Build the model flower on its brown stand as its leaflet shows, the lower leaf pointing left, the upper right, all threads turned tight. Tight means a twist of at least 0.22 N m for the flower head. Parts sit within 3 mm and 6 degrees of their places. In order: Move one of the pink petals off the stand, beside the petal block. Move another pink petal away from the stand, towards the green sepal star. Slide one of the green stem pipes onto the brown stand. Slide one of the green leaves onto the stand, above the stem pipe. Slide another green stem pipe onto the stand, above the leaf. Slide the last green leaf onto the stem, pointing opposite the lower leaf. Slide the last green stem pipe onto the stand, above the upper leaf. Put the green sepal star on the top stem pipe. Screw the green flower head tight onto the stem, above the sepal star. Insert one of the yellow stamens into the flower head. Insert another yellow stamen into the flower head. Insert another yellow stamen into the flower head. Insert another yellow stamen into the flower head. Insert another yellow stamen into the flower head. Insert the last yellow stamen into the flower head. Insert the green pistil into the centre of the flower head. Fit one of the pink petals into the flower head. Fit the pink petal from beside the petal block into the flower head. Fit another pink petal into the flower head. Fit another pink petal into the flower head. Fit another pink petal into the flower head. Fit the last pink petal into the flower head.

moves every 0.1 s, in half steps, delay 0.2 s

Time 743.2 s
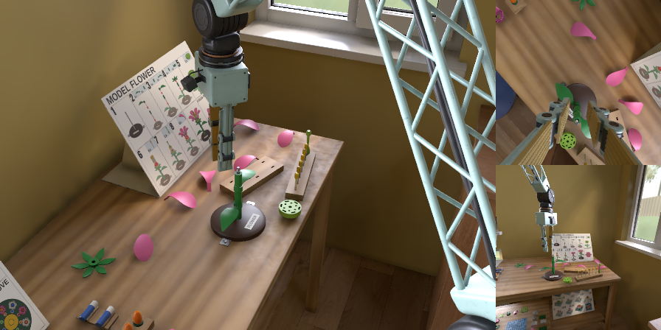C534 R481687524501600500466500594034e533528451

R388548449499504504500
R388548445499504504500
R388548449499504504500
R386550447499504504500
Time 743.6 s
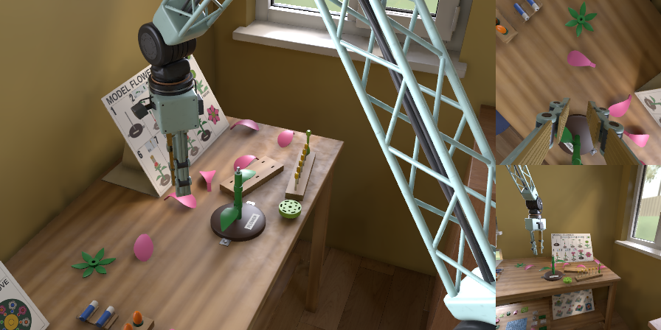C534 R459696514502600500468500595034e517535449

R386548449
R388548447501504504500
R390550448
R398556451499504506500
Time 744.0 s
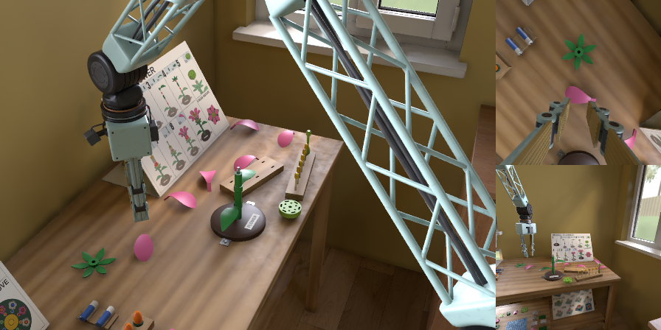C534 R436706503502600500471501596034e501545447

R410562460
R442566474499502506500
R474560487
R494538499
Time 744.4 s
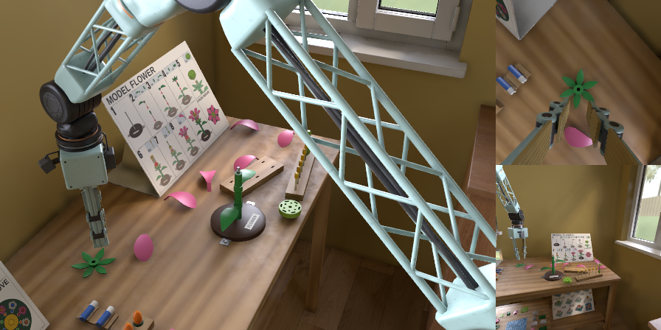C534 R416717494502600500473501596034e487556445

R498514500501500504500
hold
hold
R502520500
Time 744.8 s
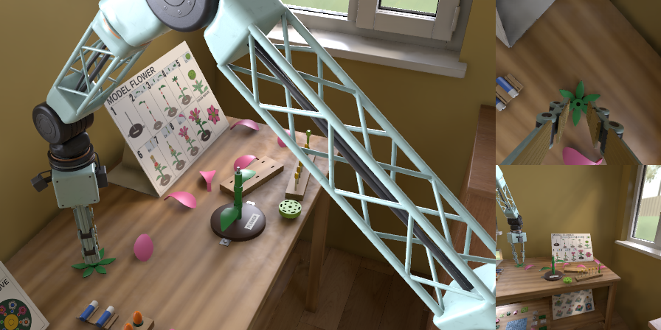C534 R414724493501600500474500597034e485558446

R500538500
R500538500
R500520500
hold
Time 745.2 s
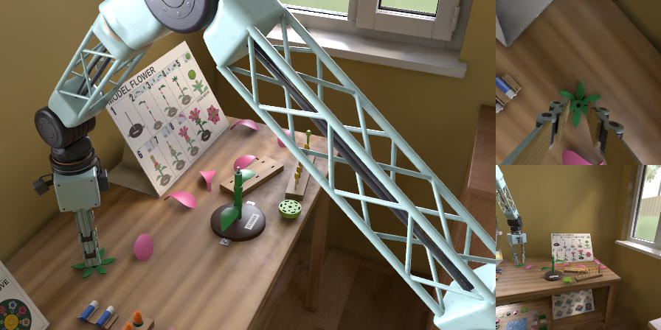C534 R414727493500600500474500597034e484560447

hold
hold
R500500500500500500482
hold
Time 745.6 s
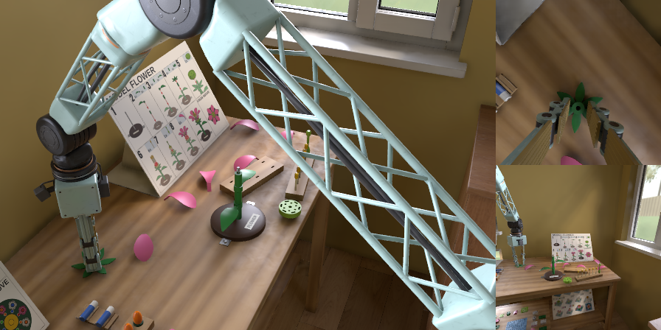C534 R414730493500600500474500597034e483561447

hold
hold
hold
hold
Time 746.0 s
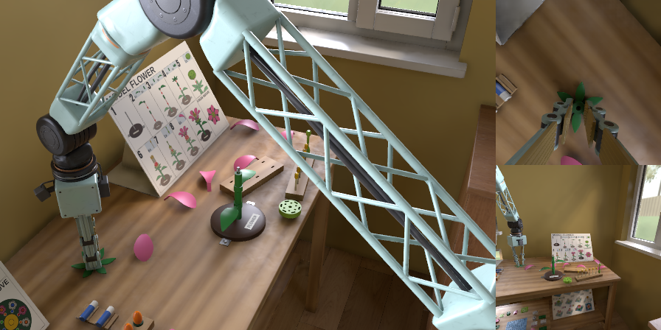C534 R414730493500600500474500597022e483561447

R500500500500500500492
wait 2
R502474500500498500490
R507448504
R524418511500496500500
R545414521498494500500
R571420534498490500500
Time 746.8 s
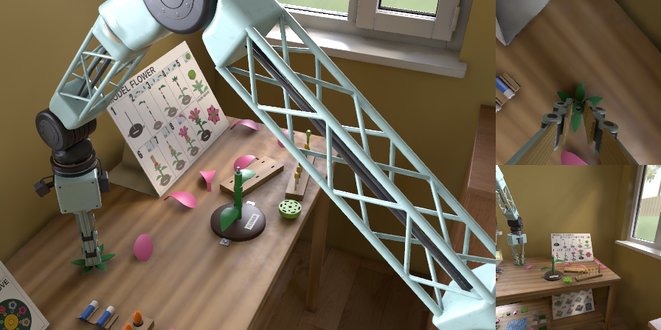C534 R415723493500600501473499596021e488555445

R591436545498488498500
R602450549498486498500
R607452548499486496500
R608454550499486496500
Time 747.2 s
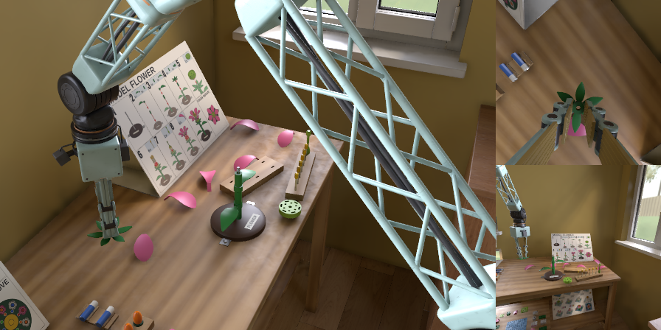C534 R430708501499600500465499594021e503543447

R606456550499486496500
R608456552501484496500
R608456550501484496500
R608456550501486496500
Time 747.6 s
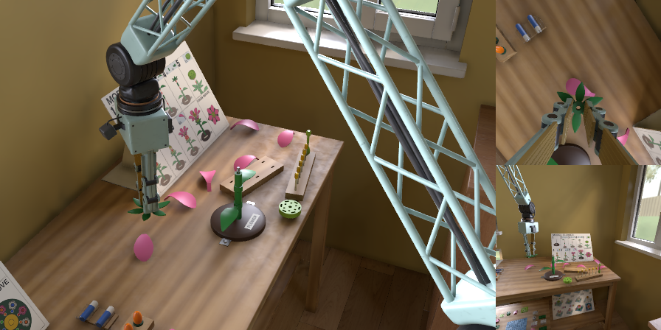C534 R452698511498600500456499590021e519534449

R606456550499486496500
R606456550499486494500
R606456550501484494500
R604460549501486496500
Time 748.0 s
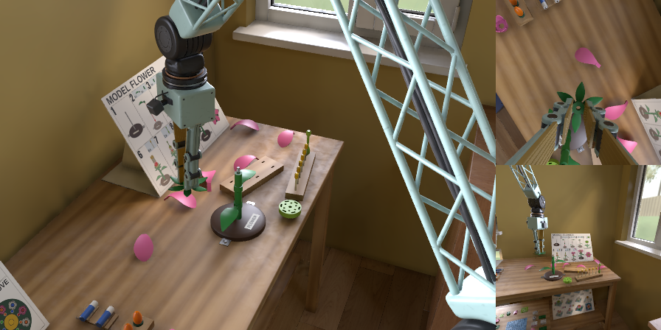C534 R474689521498600500446499584021e534528451

R597468546501486496500
R569498532
R539526518501494496500
R515530507
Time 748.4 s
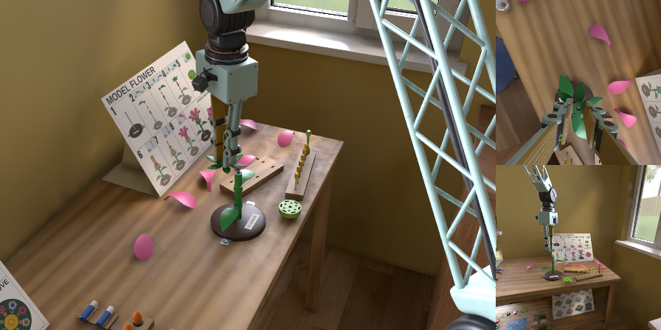C534 R494681530498600500438499578021e545524452

hold
hold
hold
hold
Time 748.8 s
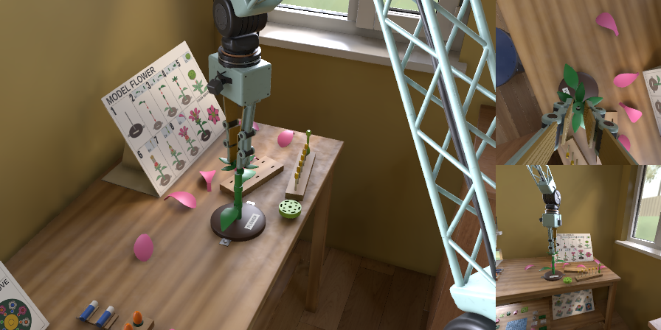C534 R497685531500600500437500577021e544525454

R498506502
R498510502
R498512500
R500508498
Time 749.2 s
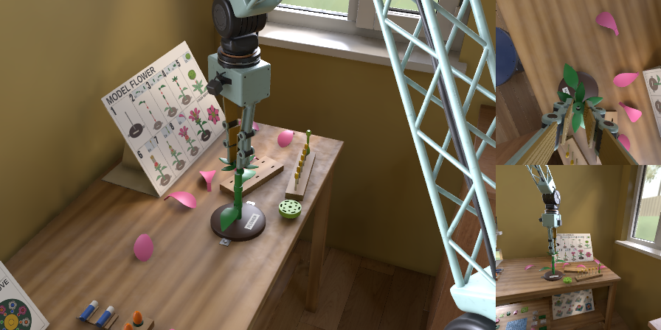C534 R497687531500600500437500577021e544526454

R500508500
R500510500
R500510500
R500510500
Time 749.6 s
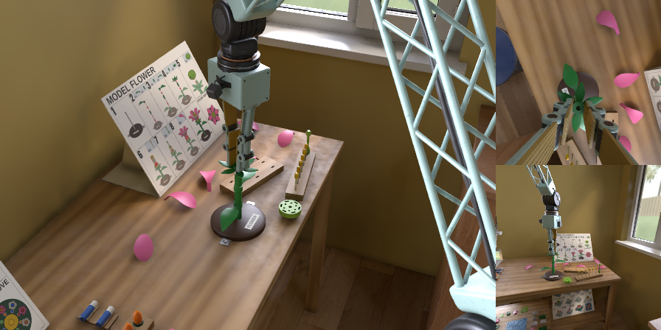C534 R497689531500600500437500577021e543526455

R500510500
R500510500
R500508500
hold
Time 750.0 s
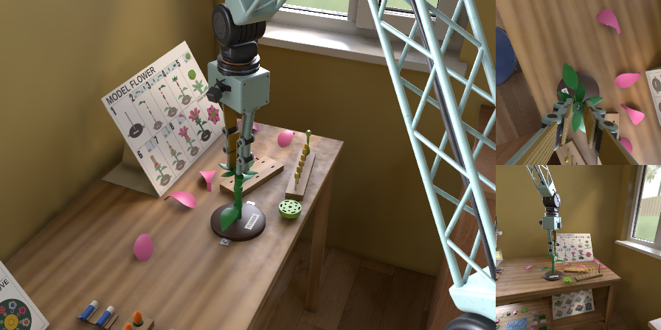C534 R497691531500600500437500577021e543527456

hold
hold
R500502500
hold
R500502500
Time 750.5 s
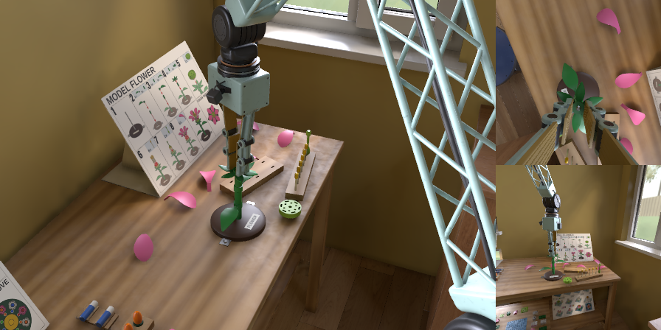C534 R497691531500600500437500577021e543527456

hold
hold
R500502500500500500516
hold
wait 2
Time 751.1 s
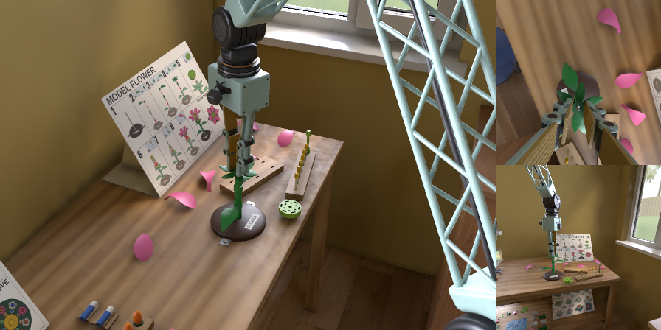C534 R497691531500600500437500577021e542528457

hold
hold
hold
hold
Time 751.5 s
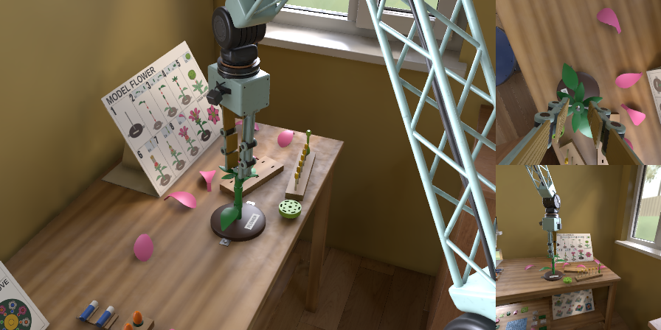C534 R497691531500600500437500577038e542528457

R502474500
R510450502500496500500
R543446510500474500500
R577466521500450500536
R600492528498436500500
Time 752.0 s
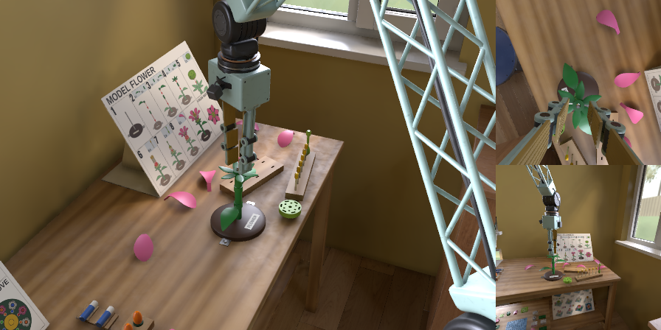C534 R498685531500600500435499576038e546524453

R605510527498434500500
R599536526500440498500
R587554523500446498500
R564570517501460496500
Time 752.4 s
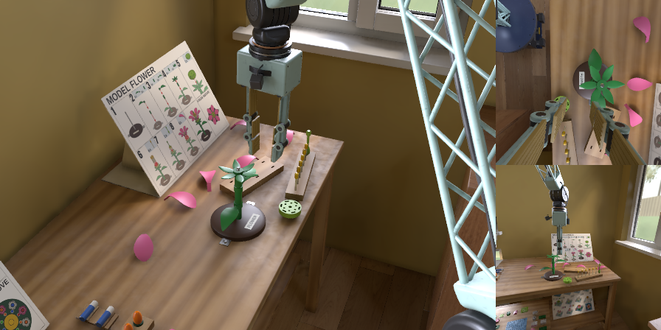C534 R518684537499600500408499540061e557523456

R540578512501474496500
R518580503503488496500
R508576502
R502574500
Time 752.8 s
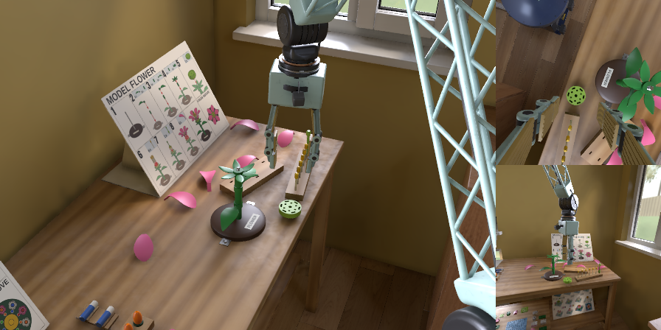C534 R530698540499600499401499515074e558529466

R500572500
R498568498
R498560500
R500538500
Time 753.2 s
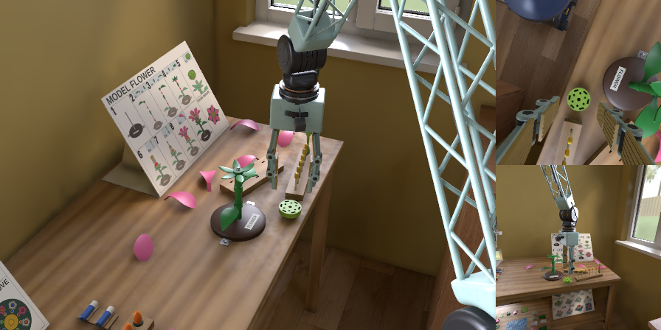C534 R530714540500600500401500515074e555536475

hold
hold
hold
R500516500
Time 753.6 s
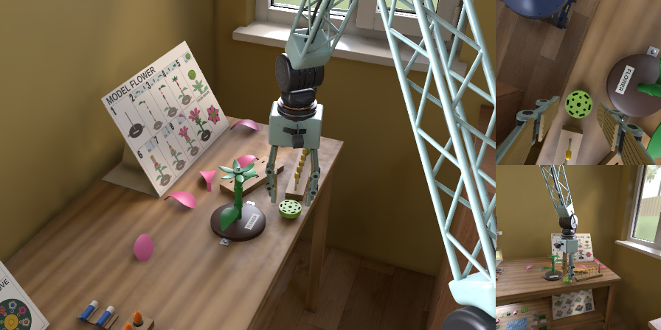C534 R530720540500600500401500515074e554538477

R498532500
R498542502
R498536500
R500526500
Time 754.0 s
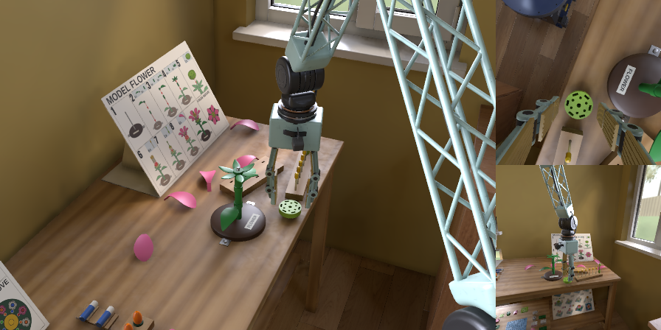C534 R530724540500600500401500515074e552542480

R500514500
R500504500
hold
hold
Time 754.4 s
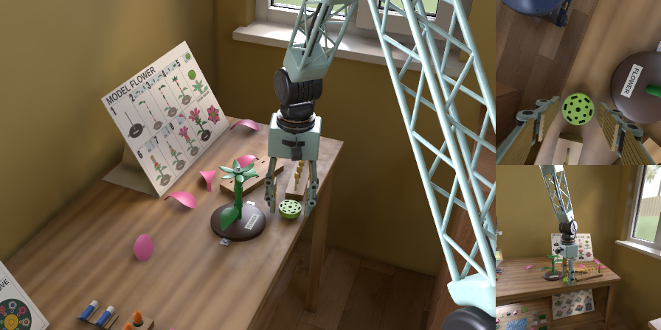C534 R530729540500600500401500515074e552544483

R500500500500500500476
hold
hold
hold
hold
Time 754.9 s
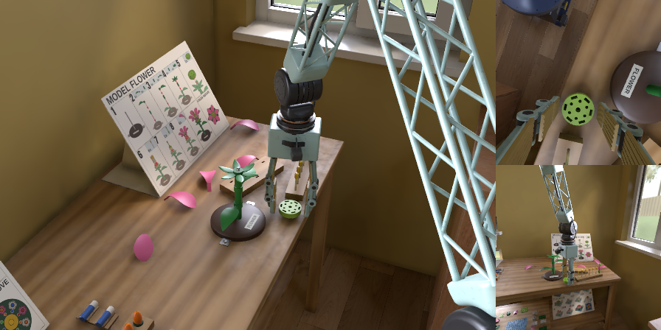C534 R530729540500600500401500515063e552544483

hold
hold
R500500500500500500490
hold
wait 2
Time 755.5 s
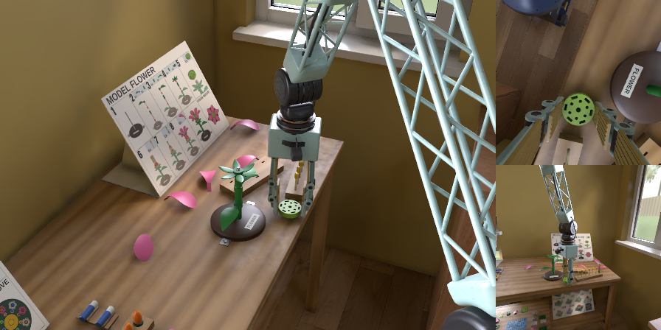C534 R530729540500600500401500515056e552544483

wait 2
R500474500
R500444500
R500408500
R498392500
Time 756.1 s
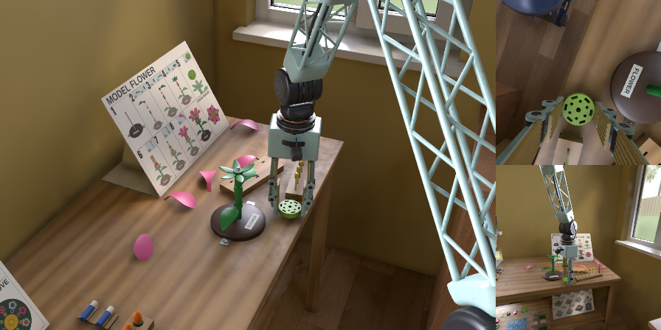C534 R530726540500600500401500515056e553540479

R493378496498496500500
R481376494498492500500
R457384491496486499500
R434396485496480499500
